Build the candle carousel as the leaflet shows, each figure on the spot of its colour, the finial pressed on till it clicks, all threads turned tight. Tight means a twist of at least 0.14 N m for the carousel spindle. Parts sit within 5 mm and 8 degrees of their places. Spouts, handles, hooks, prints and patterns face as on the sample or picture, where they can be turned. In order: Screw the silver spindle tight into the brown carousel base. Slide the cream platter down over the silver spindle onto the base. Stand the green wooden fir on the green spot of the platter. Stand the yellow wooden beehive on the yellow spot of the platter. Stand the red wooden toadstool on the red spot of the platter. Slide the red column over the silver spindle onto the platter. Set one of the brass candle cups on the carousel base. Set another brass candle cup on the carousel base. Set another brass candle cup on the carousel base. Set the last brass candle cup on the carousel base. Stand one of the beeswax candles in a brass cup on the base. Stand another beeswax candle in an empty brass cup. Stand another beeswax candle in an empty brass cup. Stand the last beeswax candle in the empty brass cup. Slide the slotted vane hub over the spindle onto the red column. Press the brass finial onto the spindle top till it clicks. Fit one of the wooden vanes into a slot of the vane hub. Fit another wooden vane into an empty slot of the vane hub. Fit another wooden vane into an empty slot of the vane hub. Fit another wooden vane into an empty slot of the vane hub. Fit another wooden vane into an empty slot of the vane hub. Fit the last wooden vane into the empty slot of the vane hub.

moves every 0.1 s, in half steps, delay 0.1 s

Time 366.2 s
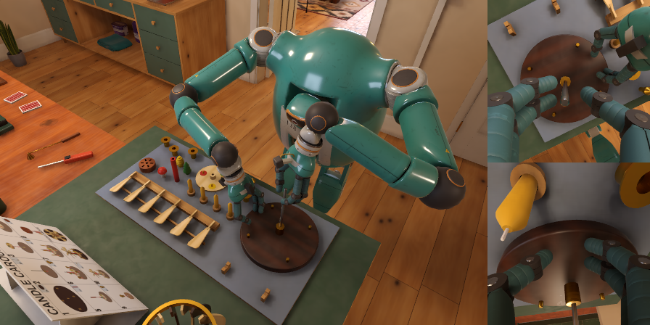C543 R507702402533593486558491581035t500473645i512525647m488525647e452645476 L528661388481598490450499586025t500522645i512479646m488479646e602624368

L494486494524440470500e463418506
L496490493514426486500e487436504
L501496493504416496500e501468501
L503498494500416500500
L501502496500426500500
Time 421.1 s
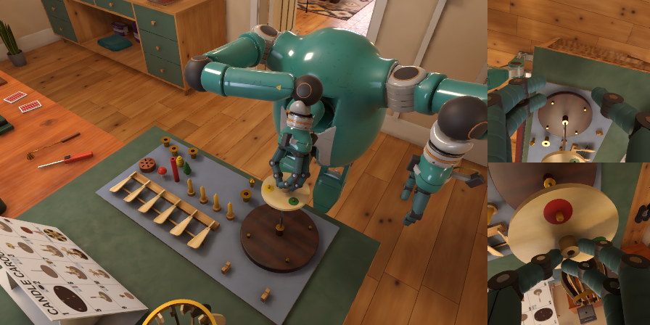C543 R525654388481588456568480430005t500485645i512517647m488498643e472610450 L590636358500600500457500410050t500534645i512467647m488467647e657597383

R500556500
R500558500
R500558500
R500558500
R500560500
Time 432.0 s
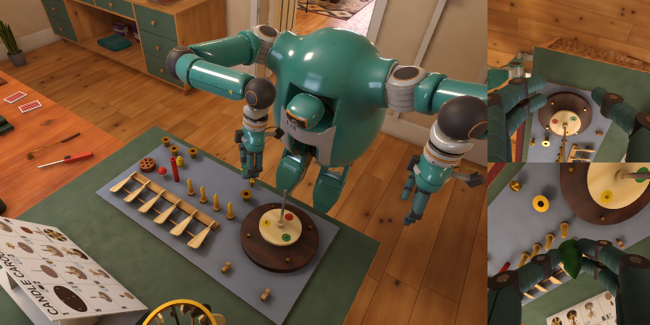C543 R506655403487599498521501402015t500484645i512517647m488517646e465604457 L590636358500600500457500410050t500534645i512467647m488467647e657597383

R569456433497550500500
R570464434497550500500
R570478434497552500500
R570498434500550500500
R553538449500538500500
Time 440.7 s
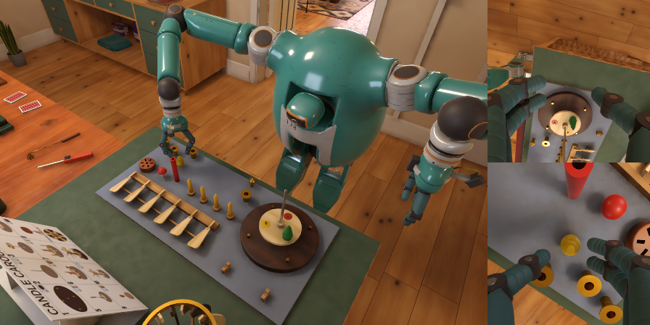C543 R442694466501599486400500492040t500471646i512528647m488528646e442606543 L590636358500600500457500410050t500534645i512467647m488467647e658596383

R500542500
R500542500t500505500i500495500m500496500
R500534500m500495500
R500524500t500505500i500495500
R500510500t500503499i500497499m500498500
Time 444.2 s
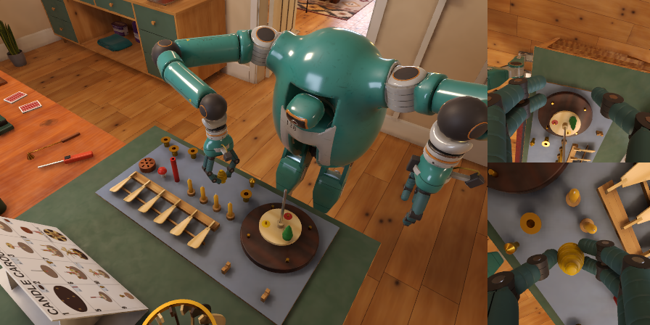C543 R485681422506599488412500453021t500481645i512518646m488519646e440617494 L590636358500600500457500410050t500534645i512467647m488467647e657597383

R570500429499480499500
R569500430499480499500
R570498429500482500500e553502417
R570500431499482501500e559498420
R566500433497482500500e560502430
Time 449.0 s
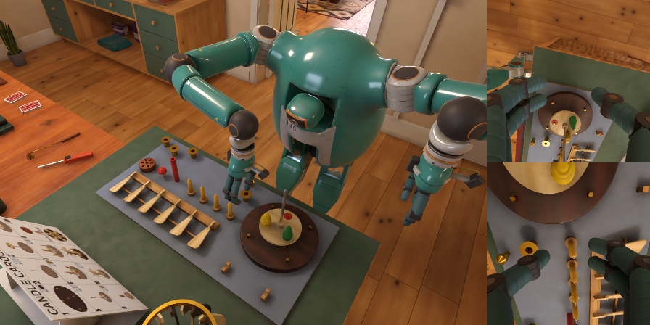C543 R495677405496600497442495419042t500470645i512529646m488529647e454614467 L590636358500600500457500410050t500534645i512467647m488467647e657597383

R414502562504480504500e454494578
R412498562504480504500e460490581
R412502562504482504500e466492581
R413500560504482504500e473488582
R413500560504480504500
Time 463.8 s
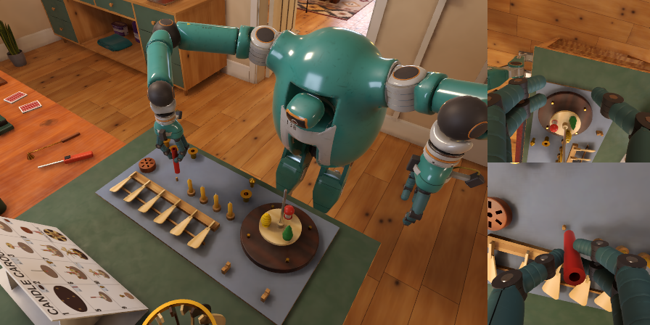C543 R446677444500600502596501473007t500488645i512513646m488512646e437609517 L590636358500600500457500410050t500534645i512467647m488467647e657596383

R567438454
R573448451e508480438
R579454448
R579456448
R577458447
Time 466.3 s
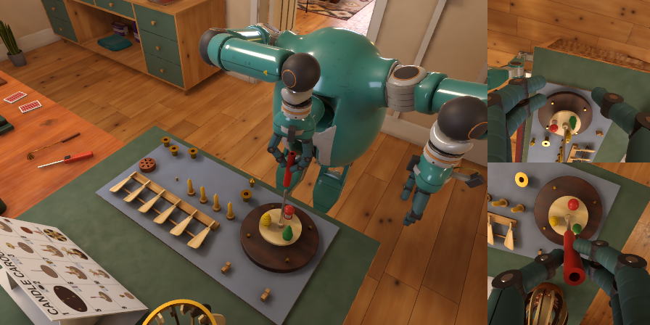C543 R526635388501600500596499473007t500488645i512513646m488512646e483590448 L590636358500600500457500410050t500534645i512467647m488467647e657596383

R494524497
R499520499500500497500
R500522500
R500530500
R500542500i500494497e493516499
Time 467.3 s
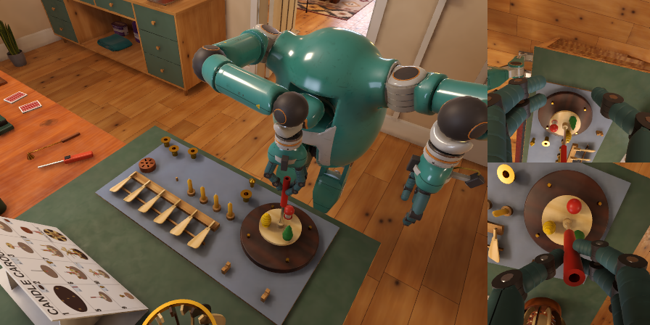C543 R526657388503600500596497473007t500488645i512513645m488512646e479602447 L590636358500600500457500410050t500534645i512467647m488467647e657597383

R500558500
R500556500
R500550500
R500540500
R499530499e501510499
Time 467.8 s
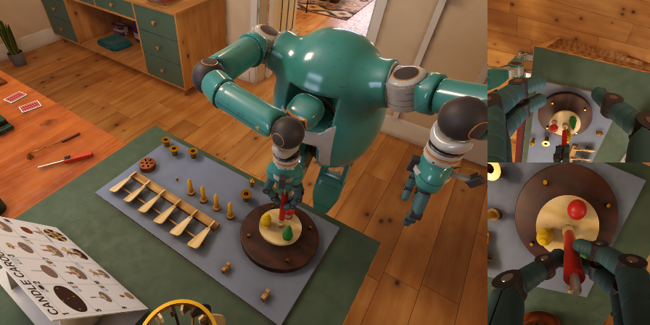C543 R526671388503600500596497473007t500488645i512513645m488512646e478610447 L590636358500600500457500410050t500534645i512467647m488467647e657597383

R500520500
R500510500
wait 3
Rt500503499i500498500m500497500
Rt500501500i500499500m500499500
Rt500498500i500501500m500501500
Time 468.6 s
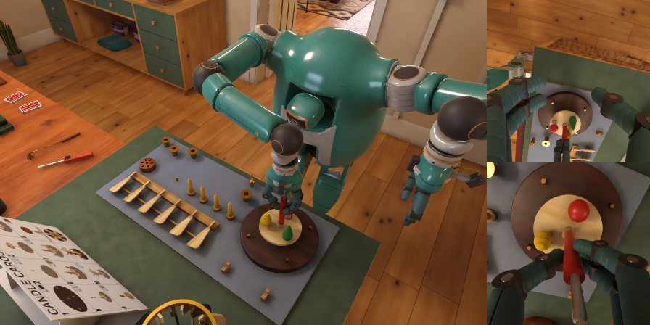C543 R526674388503600500596497473007t500488645i512513646m488512647e478611447 L590636358500600500457500410050t500534645i512467647m488467647e657596383

Rt500497500i500503500m500503500
Rt500496500i500504500m500504500
Rt500492500i500508500m500508500
Ri500506500
Ri500503500
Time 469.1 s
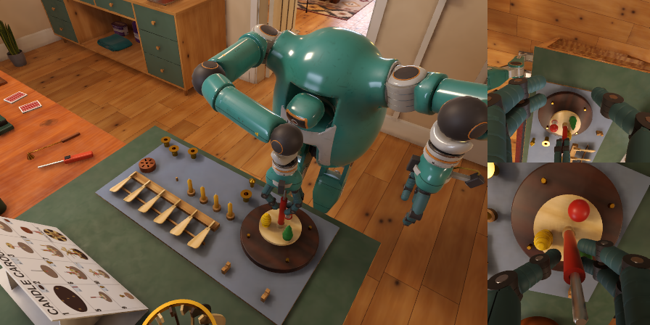C543 R525674388503600500596497473022t500480645i512520646m488519647e478611447 L590636358500600500457500410050t500534645i512467647m488467647e657596383

hold
hold
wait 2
R500478500
R500454500
R500438500
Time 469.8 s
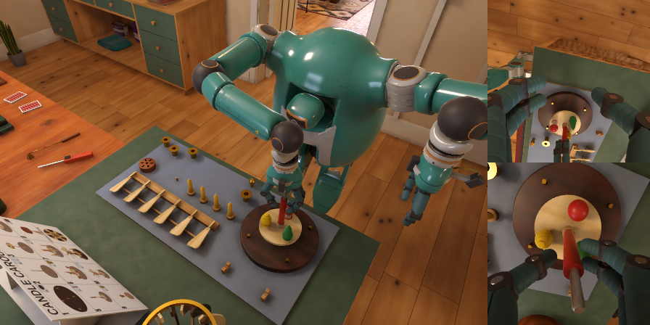C543 R526669388503600500596497473026t500478645i512521646m488521647e478609447 L590636358500600500457500410050t500534645i512467647m488467647e657596383

R500432500
R499430501
R497430506t500495500i500505501m500504500e503458506
R482446530504504501500t500488500i500511501m500511500e480464520
R464470557507508501500e455480534
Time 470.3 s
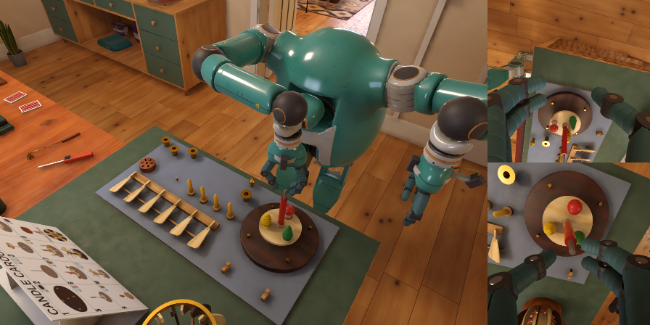C543 R524651391503600501596497472034t500474646i512525647m488525647e477599449 L590637358500600500457500410050t500534645i512467647m488467647e657597383

R455508566507508499500t500493500e441502540
R455542566507508499500
R461568557507508499500
R468576547507506499500
R471584547507506499500
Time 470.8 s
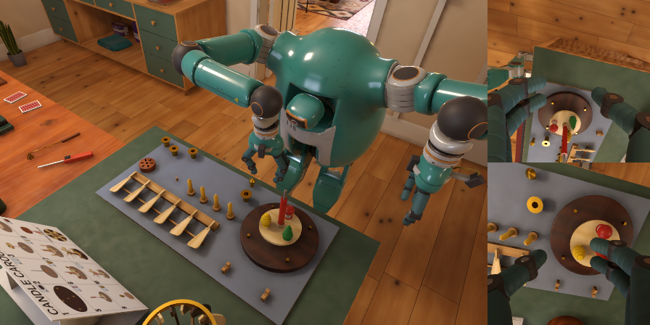C543 R513663407504600506594498465048t500467646i512531647m488532647e462605460 L590636358500600500457500410050t500534645i512467647m488467647e657597383

R471586547506506500500
R469584546506506500500e468538533
R469584546506506500500e469536534
R471580544504506499500
R474574538504506499500
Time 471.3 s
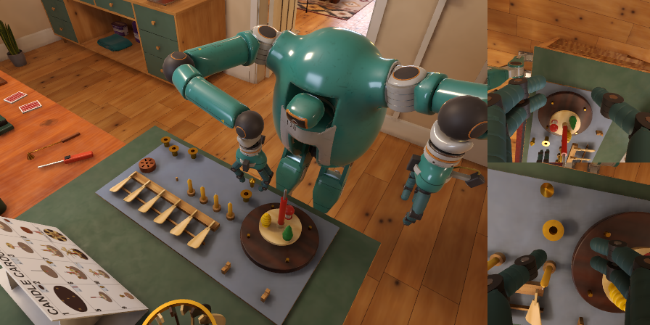C543 R505686420506599511591499459048t500467646i512531647m488532647e452617469 L590636358500600500457500410050t500534645i512467647m488467647e657597383

R479554530503504500500
R488538521503504500500
R494518509
R497506503
hold
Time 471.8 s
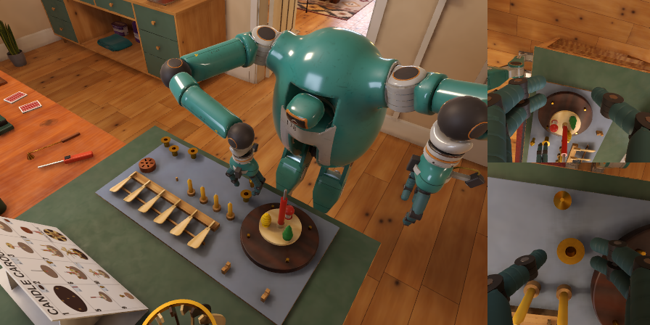C543 R502695425506599513590500457048t500467646i512531647m488532647e450621472 L590636358500600500457500410050t500534645i512467647m488467647e657597383

R500500500
R500502497
R500514494
R499528493503498500500
R499538493
R499542496t500504500i500495500m500496500
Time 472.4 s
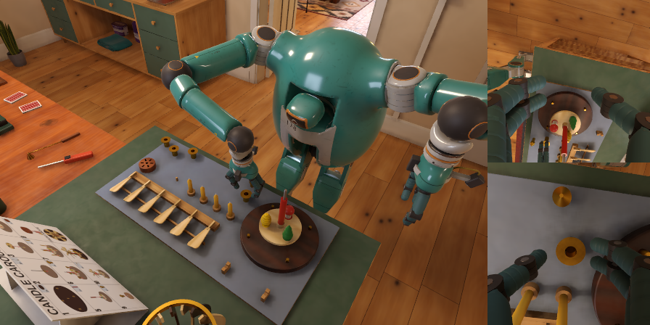C543 R501700424506599514591500458048t500467646i512531647m488532647e451625471 L590636358500600500457500410050t500534645i512467647m488467647e657597383

R500534500t500512500i500487500m500488500
R500524500t500512500m500488500
R500512500t500502499i500498499m500498499
Rt500506499i500495499m500495499
Rt500501500i500498500m500499500
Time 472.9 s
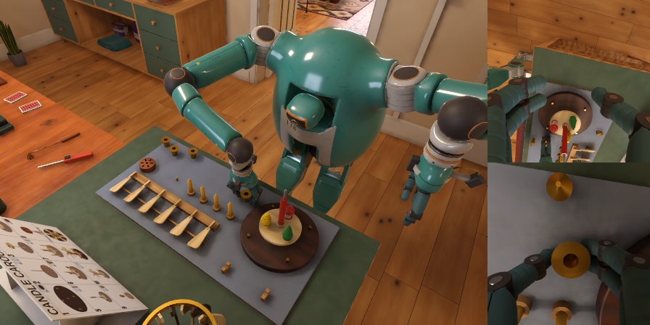C543 R501706424506599514591501458029t500476645i512522647m488523646e452628471 L590636358500600500456500410050t500534645i512467647m488467647e657597383

Rt500506499i500494499m500495499
R500500500t500502500i500498500m500498500
Rt500504500i500495500m500496500
Rt500503501m500497501
Rt500503501i500496501m500496501
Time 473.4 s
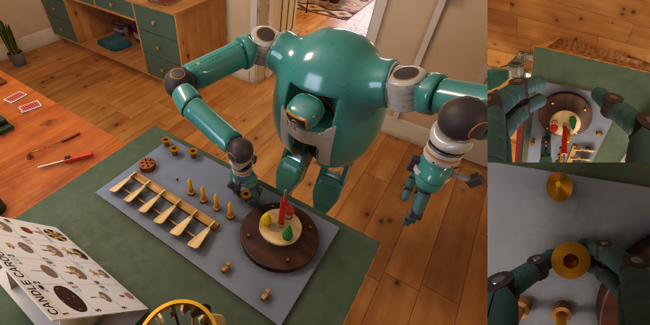C543 R501706424506599514591501458018t500482645i512516646m488518646e452628471 L590636358500600500457500410050t500534645i512467647m488467647e657597383

Rt500504500i500495500m500496500
Rt500499500i500499500m500495500
Rt500499500m500494500
Rt500505498i500496498m500497499
Rt500511497i500493498m500496498
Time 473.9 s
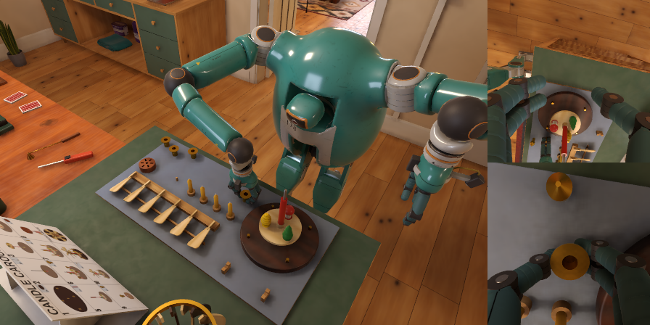C543 R501706424506599514591501458015t500482646i512514647m488513647e452628471 L590636358500600500457500410050t500534645i512467647m488467647e657597383

Rt500509497i500495498m500498498
Rt500508497i500494498m500496498
Ri500493497m500494497
hold
Rm500494498
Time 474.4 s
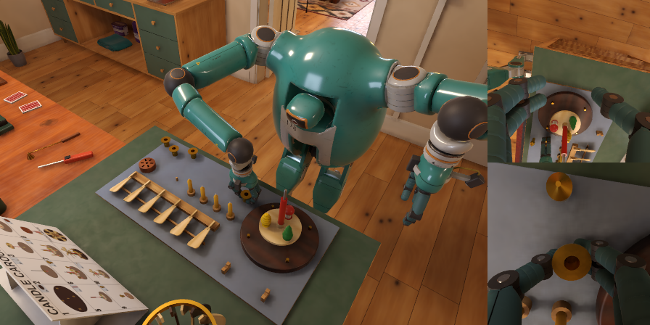C543 R501706424506599514591501458012t500485645i512513647m488514647e452628471 L590636358500600500457500410050t500534645i512467647m488467647e657597383

R500498500i500493498
R500492500
R501482499500502500500
R504462490499512499500e500474497
R510442479499526499500t500508497
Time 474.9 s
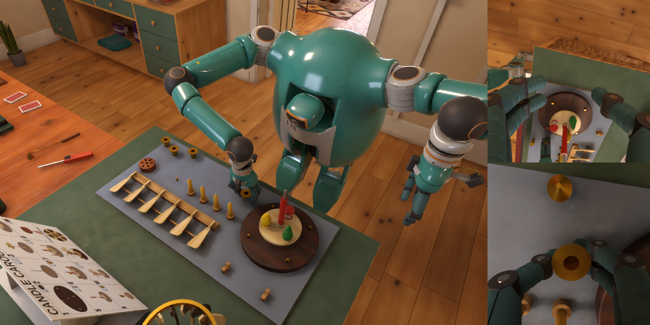C543 R502704424506599514590500456011t500485645i512513647m488514646e451626471 L590636358500600500457500410050t500534645i512467647m488467647e657597383

R519426463499546499500m500494498
R526422450499562499500
R528418443499568499500i500492497
R529420442500570500500t500510496m500493497
R530420443499570499500i500491496m500492497e525452471
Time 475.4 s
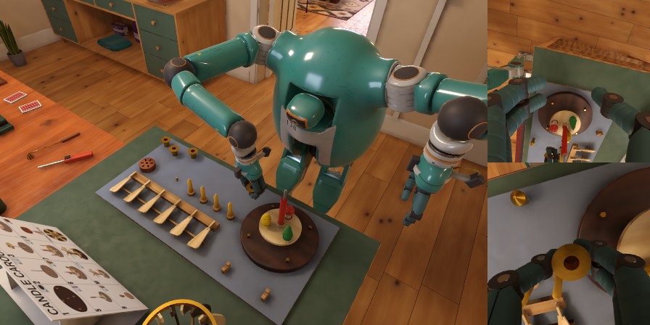C543 R507683411513599507557499418011t500485645i512513647m488514646e456616465 L590636358500600500457500410050t500534645i512467647m488467647e657596383

R529420445497570500500
R529420445497570500500i500491497
R529420445499570499500i500492497
R529420445499570499500
R530424443497572500500
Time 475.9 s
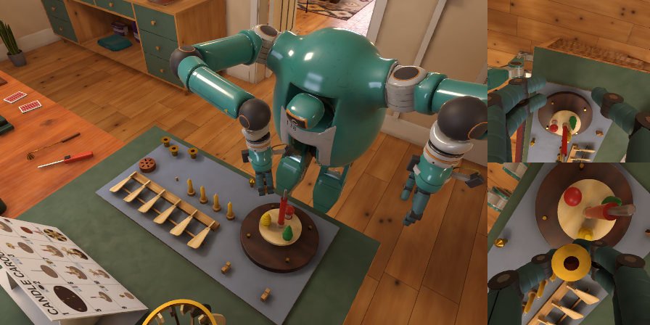C543 R516661395514599496494497400011t500485645i512512646m488514646e465602457 L590636358500600500457500410050t500534645i512467647m488467647e657597383

R535444436497578500500
R536474432497582500500e565466463
R533520437499578501500
R528560446497566503500
R522588457499552501500
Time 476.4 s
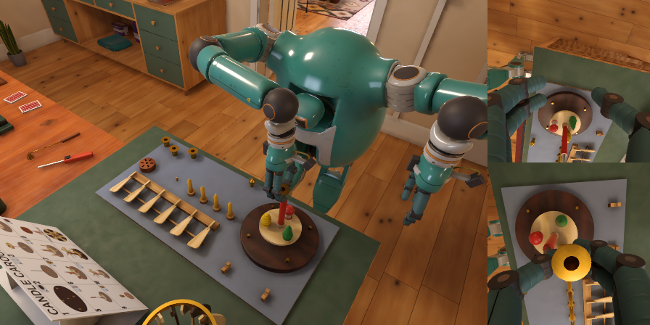C543 R525655378506599487429495429011t500485645i512512646m488514646e481598447 L590636358500600500457500410050t500534645i512467647m488467647e657597383

R518596464499544501500
R515598467499540501500
R517596469499538501500
R515592470497534500500e545548480
R514586474499530501500e545546483
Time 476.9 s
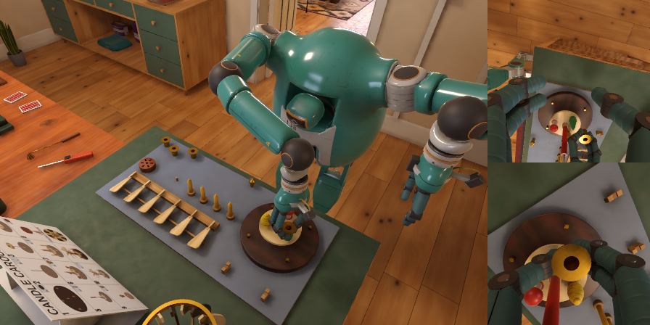C543 R529679369499599485409493460011t500485645i512512646m488514646e491610441 L590636358500600500457500410050t500534645i512467647m488467647e657596383

R507566484499520501500e531540488
R503546494e513528496
R500518497
hold
R500500500500500500500
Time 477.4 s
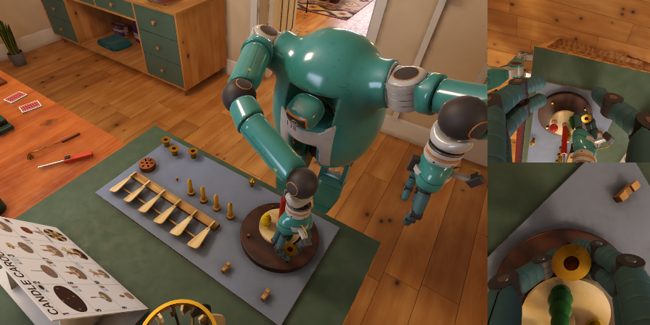C543 R531694365496599485404492474011t500485645i512512646m488514646e498619438 L590636358500600500457500410050t500534645i512467647m488467647e657597383

R500500500
R500502500
R500512500499500496500
R499522499499500493500
R497524497
R499520499
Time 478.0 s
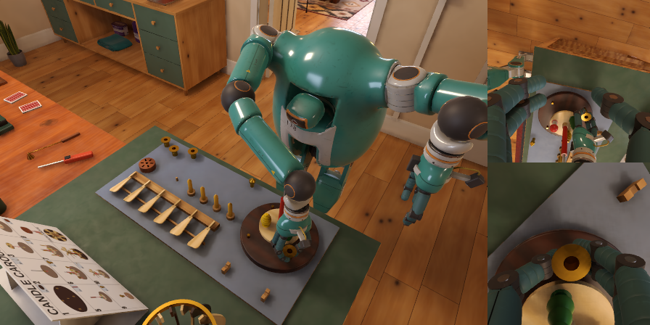C543 R530698365499599484403495475011t500485645i512512646m488514646e497622438 L590636358500600500457500410050t500534645i512467647m488467647e657597383

R500518500
R500518500
R500512500
hold
hold
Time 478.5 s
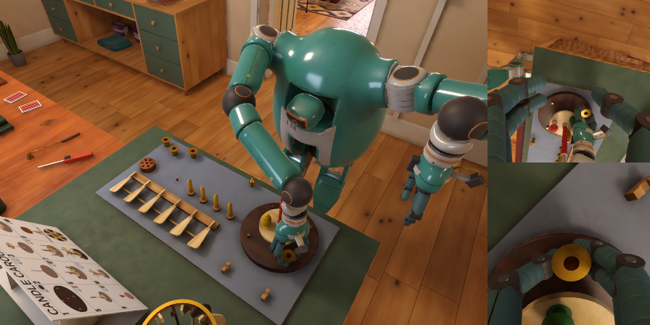C543 R530702365499599484403495474012t500484645i512513646m488514646e497624438 L590636358500600500457500410050t500534645i512467647m488467647e657597383

Rt500507497i500493497m500494498
Rt500503499i500498499m500498499
Rt500499500i500501500m500501500
Rt500498500i500502500m500502500
Rt500497500i500503500m500503500
Rt500496500i500504500m500504500
Rt500488500i500515500m500513500
Rt500486500i500517500m500515500
Ri500513500
Rt500494500
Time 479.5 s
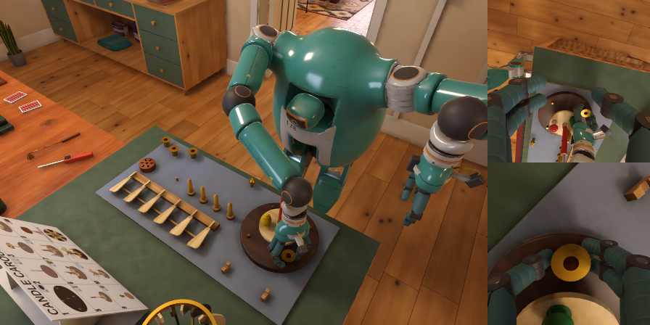C543 R530702365499599484403495474040t500471645i512528647m488528647e497624438 L590636358500600500457500410050t500534645i512467647m488467647e657597383

hold
hold
hold
R500498500
hold
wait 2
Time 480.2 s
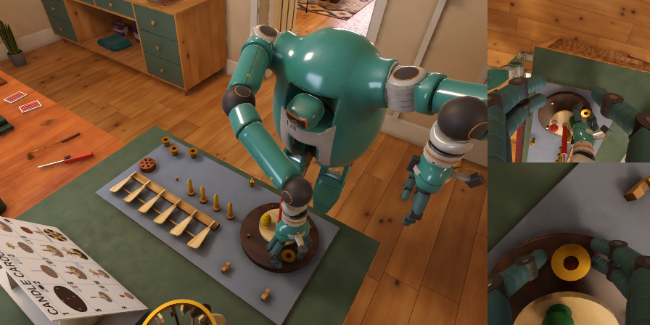C543 R530702365499599484403495474048t500467645i512532647m488532646e497624438 L590636358500600500457500410050t500534645i512467647m488467647e657597383

R500498500
hold
R500500500
hold
R500496500
R500476500
R499454501
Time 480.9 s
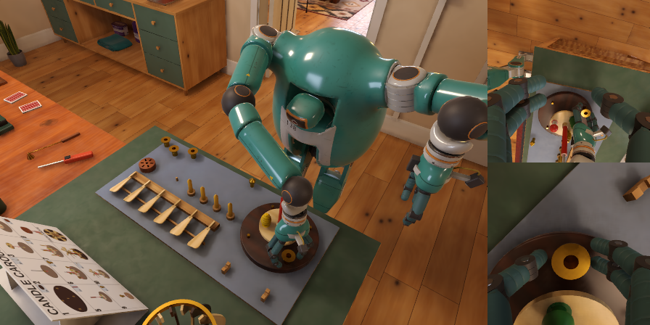C543 R530699365499599484403495474048t500467645i512532647m488532646e497623438 L590636358500600500457500410050t500534645i512467647m488467647e657597383

R497438506
R493426510501498499500e477448506
R486412520501494499500e468438513
R481404528500492500500
R479400533500490500500
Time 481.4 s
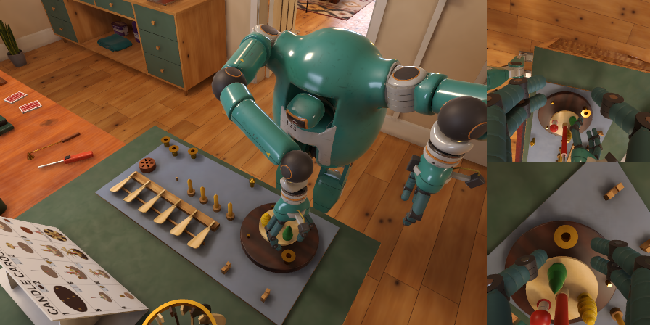C543 R528677369500599483404495471048t500467645i512532647m488532646e489608441 L590636358500600500457500410050t500534645i512467647m488467647e658596383

R478404534501490499500
R476402533501492499500
R474406536501492501500e468442530
R467426548501486501500e455450540
R455450566501482499500e436470552
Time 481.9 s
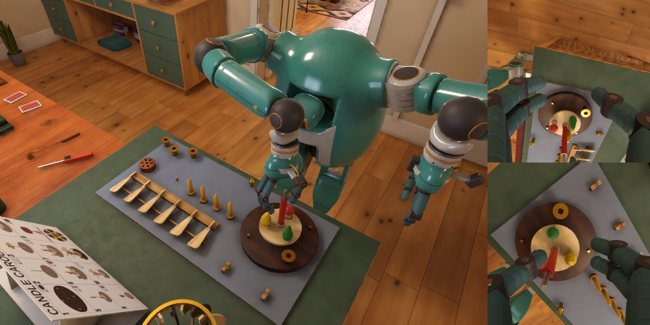C543 R520652380502599484408495462048t500467645i512532647m488532646e477593450 L590637358500600500457500410050t500534645i512467647m488467647e657597383

R446488576501480499500e424492560
R440520581503478500500e423508564
R441540583503478500500e426518567
R443542581501478499500
R444542580503478500500
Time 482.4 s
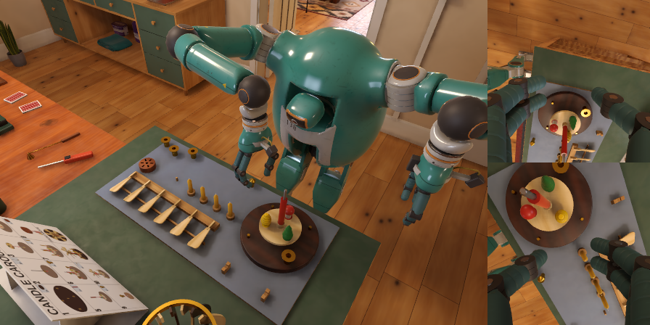C543 R505656402506599485417496444048t500467645i512532647m488532646e456595469 L590636358500600500457500410050t500534645i512467647m488467647e658596383

R444540580503480500500
R443542581501480499500
R444542580501478499500
R443540578503478500500e464514585
R444542580503478500500e470510588
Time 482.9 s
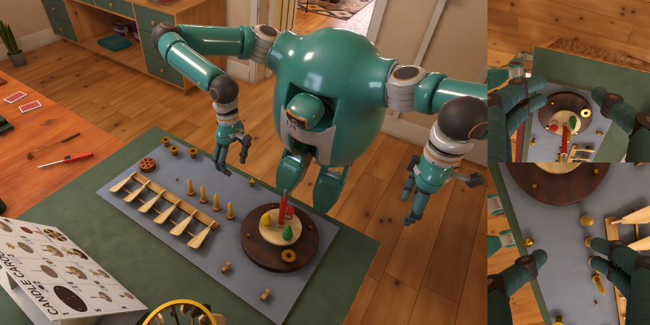C543 R489668424509599488431497428048t500467645i512532647m488532646e442601492 L590636358500600500457500410050t500534645i512467647m488467647e658596383

R444542580501478499500e474512595
R443542581501478499500e483514592
R443540578501480501500e488506595
R444542580501480501500
R444540580500478500500
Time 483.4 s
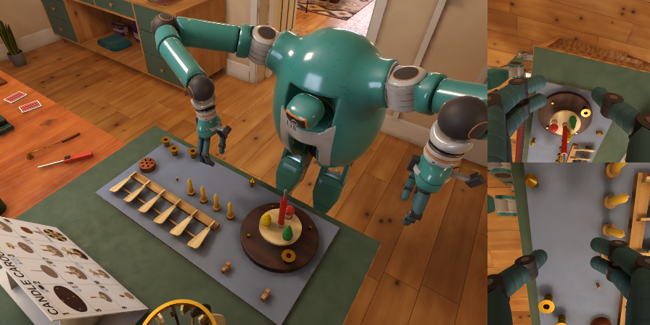C543 R474679447511599491447498415048t500467645i512532647m488532646e438604518 L590636358500600500457500410050t500534645i512467647m488467647e658597383

R443542578501478499500
R443542578503478500500
R443542578501478501500
R446540576500480500500
R448538570500480500500
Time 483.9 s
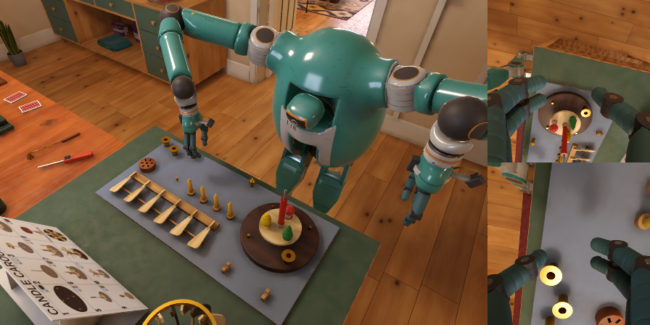C543 R459691469513599494465499406048t500467645i512532647m488532646e442604540 L590636358500600500457500410050t500534645i512467647m488467647e657597383

R460530556500484500500
R474518536500490500500
R487508519
R497502506501498501500
hold
